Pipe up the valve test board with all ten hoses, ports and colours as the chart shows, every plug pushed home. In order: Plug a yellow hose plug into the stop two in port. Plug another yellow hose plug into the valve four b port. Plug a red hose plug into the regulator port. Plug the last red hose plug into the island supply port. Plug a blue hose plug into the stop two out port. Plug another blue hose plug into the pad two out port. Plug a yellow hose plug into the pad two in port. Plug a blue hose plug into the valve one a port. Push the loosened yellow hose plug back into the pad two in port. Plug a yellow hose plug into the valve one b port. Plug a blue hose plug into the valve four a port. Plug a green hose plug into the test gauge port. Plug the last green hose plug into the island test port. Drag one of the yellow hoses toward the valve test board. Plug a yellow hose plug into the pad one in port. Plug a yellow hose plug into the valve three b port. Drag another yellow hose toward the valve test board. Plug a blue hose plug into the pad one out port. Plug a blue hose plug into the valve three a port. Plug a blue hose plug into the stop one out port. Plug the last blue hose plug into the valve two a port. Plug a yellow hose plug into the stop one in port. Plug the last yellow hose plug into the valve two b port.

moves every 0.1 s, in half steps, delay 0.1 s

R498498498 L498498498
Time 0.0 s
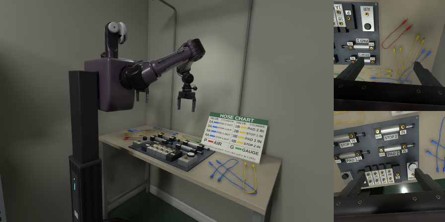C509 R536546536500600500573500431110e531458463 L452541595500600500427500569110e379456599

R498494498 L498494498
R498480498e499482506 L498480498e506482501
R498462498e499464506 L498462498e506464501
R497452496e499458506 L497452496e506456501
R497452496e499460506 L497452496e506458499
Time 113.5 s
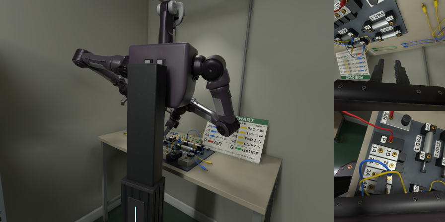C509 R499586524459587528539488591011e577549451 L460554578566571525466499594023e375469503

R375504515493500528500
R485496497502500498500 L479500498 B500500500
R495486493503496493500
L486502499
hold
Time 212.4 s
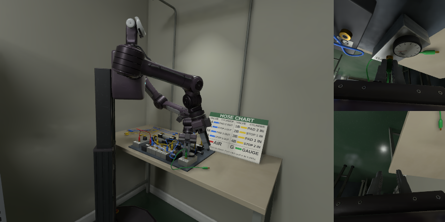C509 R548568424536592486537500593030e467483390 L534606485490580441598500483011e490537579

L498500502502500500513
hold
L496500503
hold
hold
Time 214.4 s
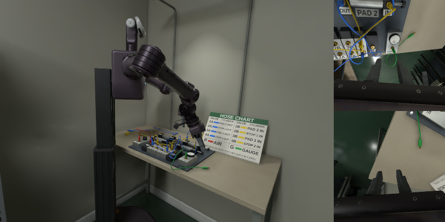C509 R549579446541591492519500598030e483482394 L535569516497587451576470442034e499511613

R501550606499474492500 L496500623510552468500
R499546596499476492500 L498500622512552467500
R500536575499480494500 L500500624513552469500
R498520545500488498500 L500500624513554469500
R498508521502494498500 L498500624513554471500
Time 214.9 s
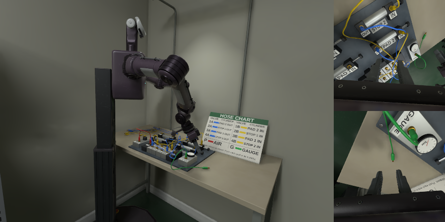C509 R549593473547589502495501600030e504488407 L536569553504592461521461410034e485501633

R497502507 L498500622515554473500
L500500622517554472500
L502500622518554474500
L500500624518556476500
L500500624518556476500
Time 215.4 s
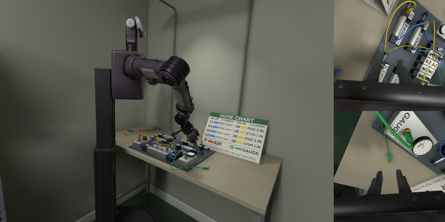C509 R549594475547588503493500600030e506489408 L536569587511595471465477409034e468493645

L500500620518554478500
L500498610517550481500
L500498589516542485500
L500498555510526490500
L498498525505512495500
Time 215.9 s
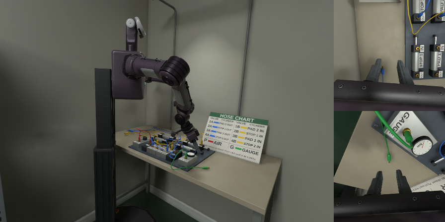C509 R549594475547588503493500600030e506489408 L537569617516597480426498433034e456488649

L499498506
L498498500502502500500
hold
L497500496500500500500
hold
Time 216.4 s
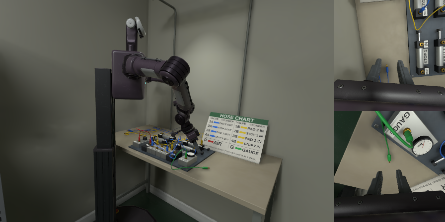C509 R550594475547588503493500600030e506489408 L537569619517597481423500436034e454488649

hold
L499498496e506496499
R499500496 Le508496499
hold
L498500498
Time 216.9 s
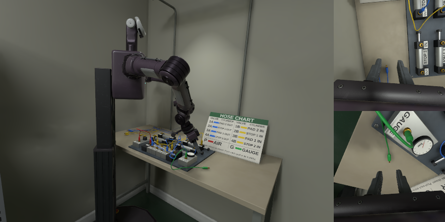C509 R550594475547588503493500600030e506488408 L537569618517597480424500435034e455487649

hold
hold
R506510501500500502500
R518526501499502506500
R537548503500502510500e540514541
R552568505500504512500
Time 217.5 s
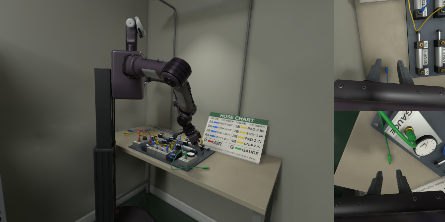C509 R553598475544590502494500600030e508490410 L537570618517597481424500435034e455487649

R547572504500504510500
R531566502499502508500
R514554499
R502540498
R497528496
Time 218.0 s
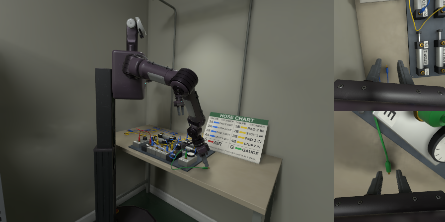C509 R562616476537593501496500600030e516498422 L537570618517597480424500435034e455487649

R497518496
R498510498
R500504498
hold
R498500498
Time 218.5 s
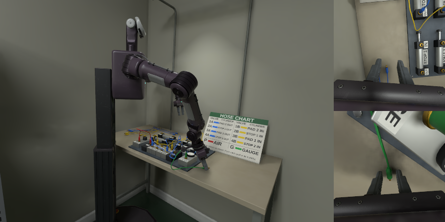C509 R562620476538593501496500600030e517500424 L537570618517597480424500435034e455487649

hold
hold
R498498500500500500470
hold
hold
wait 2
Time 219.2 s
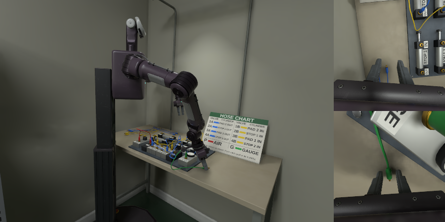C509 R562620476538593501496500600021e517501424 L537570618517597480424500435034e455487649

hold
hold
R505496495
R513494494
R528494487
R543496482
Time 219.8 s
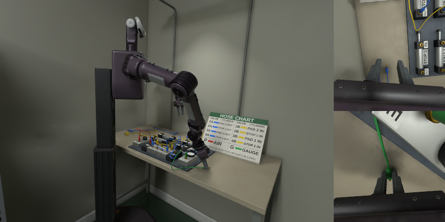C509 R563620475538593501496500600011e517500424 L537570618517597480424500435034e455487649

R553496478
R553496478e514496520
R545500482
R536504485500500500510
R519504490500500500504
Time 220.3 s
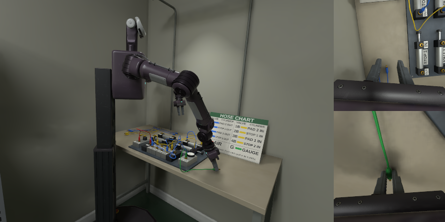C509 R577619470537593501496500600011e519499427 L537570618517597480424500435034e455487649

hold
hold
hold
hold
hold
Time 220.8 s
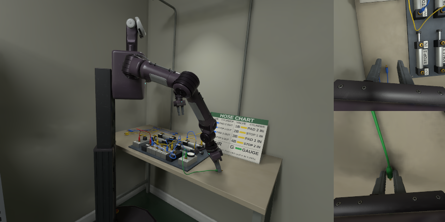C509 R580620469537593501496500600015e519500428 L537570618517597480424500435034e455487649

R500498498502500489500
R500498498502500477500
R498498498501500463500e477520476
R500496500502500453500e469534473
R497496496503500449500e466548480
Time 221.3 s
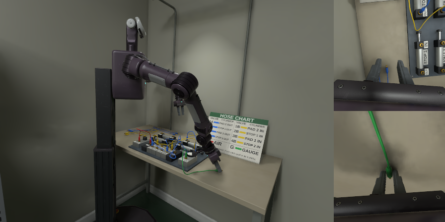C509 R580620470548588502496500600015e517502425 L537570618517597480424500435034e455487649

R500494498503500449500e468556494
R497496496501500459500
R498500498501500473500e488536512
hold
R498502498499500496500e492516501
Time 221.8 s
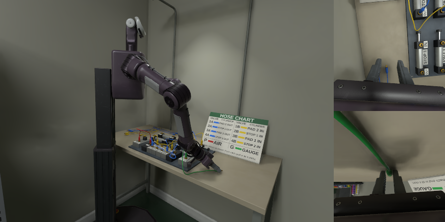C509 R580619469579561503496500600015e510513423 L537570618517597480424500435034e455487649

hold
hold
hold
R498502498500500500485
hold
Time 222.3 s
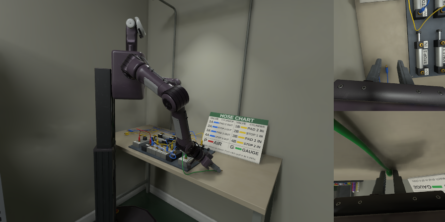C509 R580619469581558503496500600015e509515423 L537570618517597480424500435034e455487649

hold
hold
hold
hold
hold
R499494496
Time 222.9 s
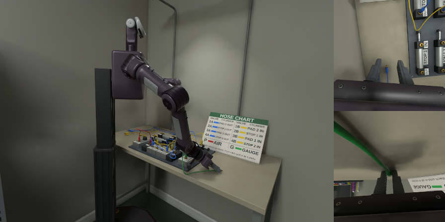C509 R580619470581558503496500600012e509515423 L537570618517597480424500435034e455487649

R498482498
R498460500500500502500
R492442501501500506500
R479432510505500517500
R465426521506500531500
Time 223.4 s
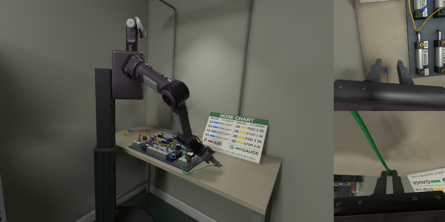C509 R579610470579562503496499600012e508510418 L537570618517597480424500435034e455487649

R456428526508502541500
R452434527508502545500
R450436527506502546500e514458499
R443430531505502552500e534454518
R437424534505504558500e542460527
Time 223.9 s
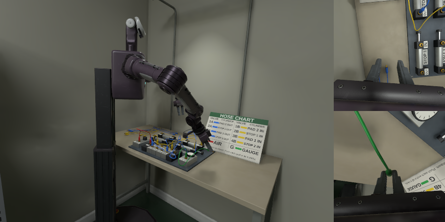C509 R567591478550586508499491600012e504497408 L537570618517597480424500435034e455487649

R425430536503506560500e546470538
R414442542503508562500e547478544
R401464551501506563500e551480554
R395484558501506563500e557478569
R393498560499506563500e557476577
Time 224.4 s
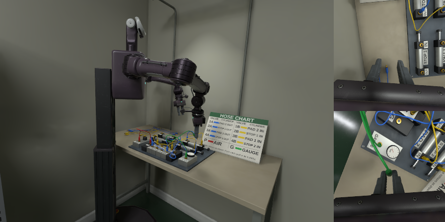C509 R544577490497599510509490599012e514488417 L537570618517597480424500435034e455487649

R397508560499506563500e551484580
R410530551499504559500e544502583
R426550538498504553500e536518585
R451564523499504537500e523534569
R474570511500502520500e512544553
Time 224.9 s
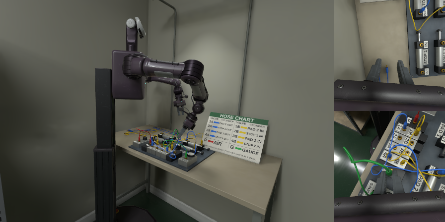C509 R522583503450586509516498599012e526486437 L537570618517597480424500435034e455487649

R486566503
R496556499
R497540496
R498526498
R498514498
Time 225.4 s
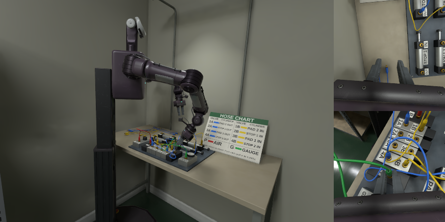C509 R519600504442581510517500599012e528496446 L537570618517597480424500435034e455487649

hold
hold
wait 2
R498500498
R498504498
R498508498
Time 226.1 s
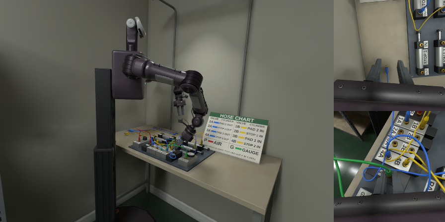C509 R519601504443581510517500599012e528497447 L537570618517597480424500435034e455487649

R497510496
R497510496
R498510498
R498510498
R498510498
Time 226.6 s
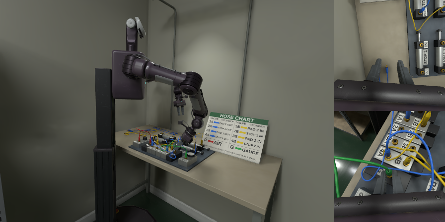C509 R519604504443581510517500599012e527499448 L537570618517597480424500435034e455487649

R500510498
R500512498
R500516498
R500516498
R500518498
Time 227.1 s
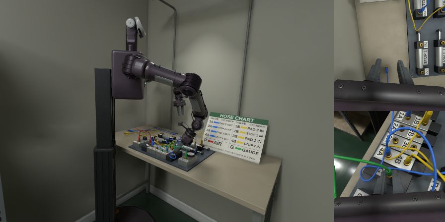C509 R519606504442581509517500599012e527500449 L537570618517597480424500435034e455487649

R500522498
R500522498
R500522498
R500500498500500498500
hold
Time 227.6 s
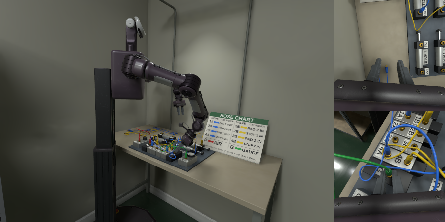C509 R519607504441580510516500599012e527501451 L537570618517597480424500435034e455487649

hold
hold
hold
hold
R500500498502500498512
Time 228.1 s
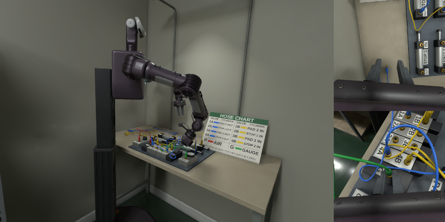C509 R519607504441580509516501599012e527501450 L537570618517597480424500435034e455487649

hold
hold
R500500498500502498500
hold
hold
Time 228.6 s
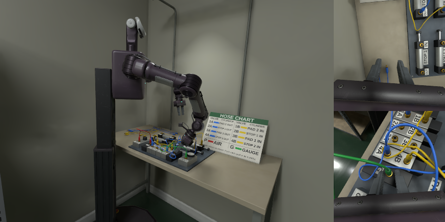C509 R519607504442581510517500599024e527501450 L537570618517597480424500435034e455487649

R498498498
R504490497
R509480496
R515460495
R519440492
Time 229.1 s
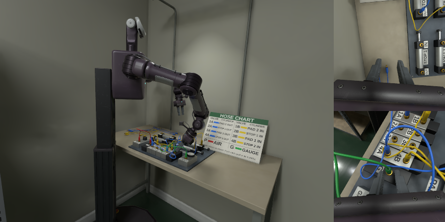C509 R520605504442581510517500598024e527500449 L537570618517597480424500435034e455487649

R518418489500504498500
R515406483499512496506
R515402469497526494500
R515406448497542494500
R520418429497554494500 L497498496
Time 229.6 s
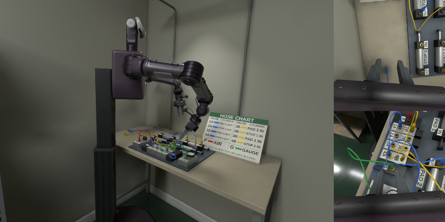C509 R526581499448583517532501595024e526488436 L537570618517597480424500435034e455487649

R523430414497558494500e423468388
R525444404499560496500e410474397
R528452399502562498500
R530454397504562501500
R528456399505558503500
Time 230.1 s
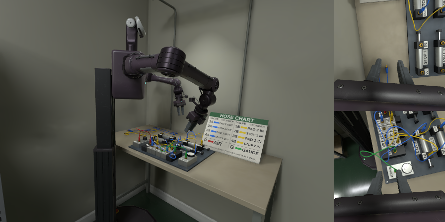C509 R533565477466586539574499567030e502480404 L537570618517597480424500435034e455487649

R524460410507552505500
R521466425507542505500
R512478455505526503500
R505490481502512502500
hold
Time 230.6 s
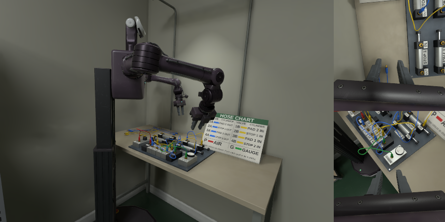C509 R540555455484582555596500528030e481480393 L537570618517597481424500435034e455487649

R498498500
hold
hold
hold
hold
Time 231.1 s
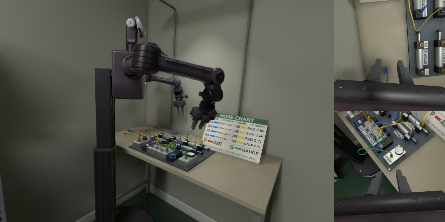C509 R540555454484582555596500528030e481480393 L537570618517597481424500435034e455487649

R498500500 B501499504
B503496515
B506492531
B509488546
B511486557
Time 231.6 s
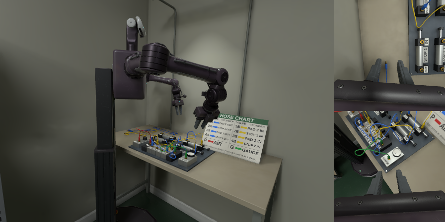C509 R546555460481582554594500534030e488480394 L532570623518597482428500431034e450487649

B513484565
B514483568
B514483567
B512485562
B510487553
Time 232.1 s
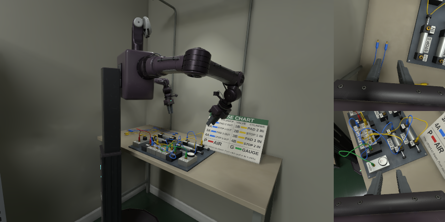C509 R566555482468582548583500556030e525480405 L512570637522597487447500415034e427487642

B508490540
B505494525
B502498510
hold
hold
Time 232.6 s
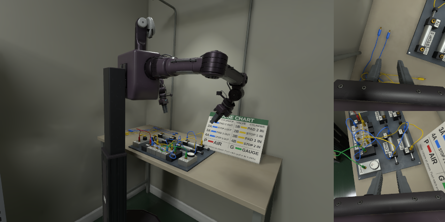C509 R572555494463582544576500565030e543480414 L503570642523597489457500410034e415487637

hold
hold
L498500500500500500488
L488508510500502500500
L472520523502506502500
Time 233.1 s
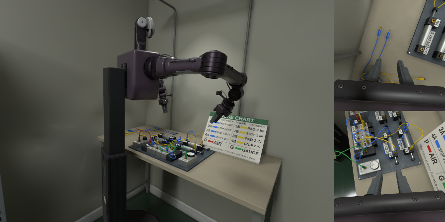C509 R572555494463582544576500565030e543480414 L502570642523597489457500410034e415487637

L451536542503510504500
L434548559503512504500
L425558569503514504500
L427564568503514504500
L434572563503514504500
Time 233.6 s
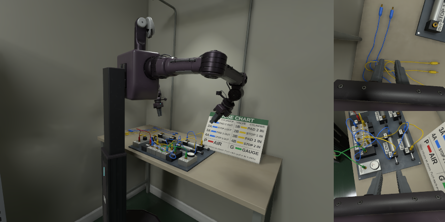C509 R572555494463582544576500565030e543480414 L487583657519598489447500415022e411488636

L443580553503516506500
L455576543503514506500
L466566535503510504500
L479542520502506502500
L489518508502504500500
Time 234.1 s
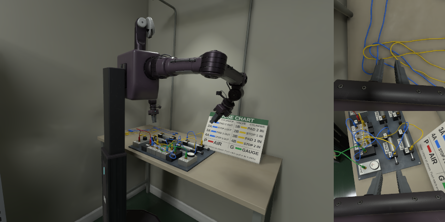C509 R572555494463582544576500565030e543480414 L475601669514598488437499422022e416494636

hold
hold
hold
hold
hold
hold
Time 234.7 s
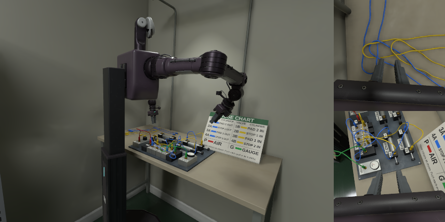C509 R572555494463582544576500565030e543480414 L474604670513598489436500423022e417495636

hold
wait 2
L503506493505506503495
L510516488510512508500
L517526481512520512500
L518530476515524514500
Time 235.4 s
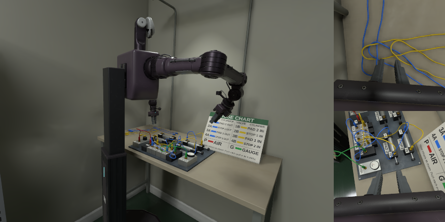C509 R572555494463582544576500565030e543480414 L475606669510599491433500426022e419495636

L514534479512520512500
L510536486508514509500
L503534493505508505500
L497532496
L498524498
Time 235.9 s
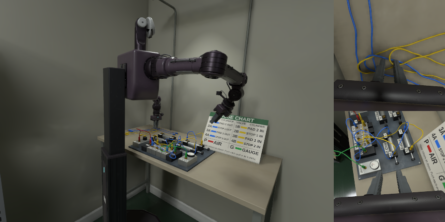C509 R572555494463582544576500565030e543480414 L479615665500600500422499438017e427500636

L500516498
L500510500
L498506500
L498504498
hold
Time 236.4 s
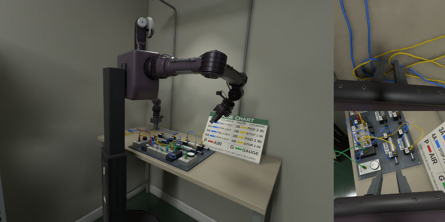C509 R572555494463582544576500565030e543480414 L478620665500600500422500438017e429503635

hold
hold
hold
L498500498500500500483
hold
hold
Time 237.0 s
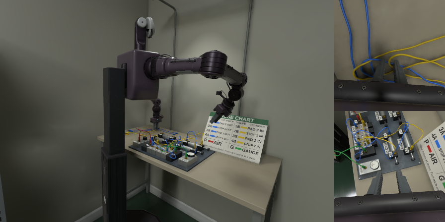C509 R572555494463582544576500565030e543480414 L478620665500600500422500438017e429503635

hold
hold
hold
hold
L498492498
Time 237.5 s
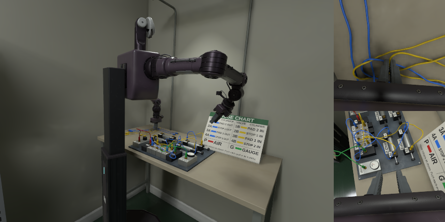C509 R572555494463582544576500565030e543480414 L478620665500600500422500438003e429503635

L498480498
L500462500500500498500
L500448500502498498500
L500436498503494493500
L502426498504490489500
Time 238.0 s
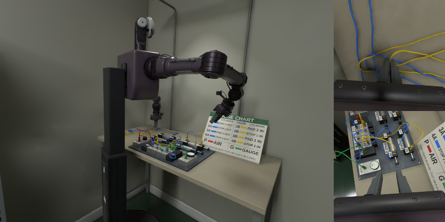C509 R572555494463582544576500565030e543480414 L479613665500600501422501437002e425499636

L501416496505486483500
L503412495507482480500
L504410497508480478500
L505410495506482479500
L505410495506482479500
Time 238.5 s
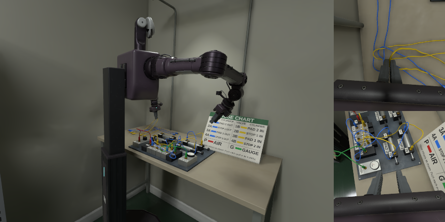C509 R572555494463582544576500565030e543480414 L480588664518598509435518426002e407488634

L506410497504482479500
L507410495501480482500
L507410495499480484500
L507410495499480484500
L509410494499480486500
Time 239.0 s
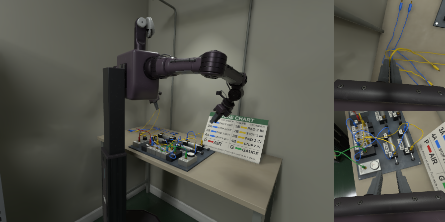C509 R572555494463582544576500565030e543480414 L482563663532593516454530417002e392480628

L509410492497480486500
L509410492495480485500e484500491
L509410494495482485500e486506492
L507412495497482486500
L507424495498484488500
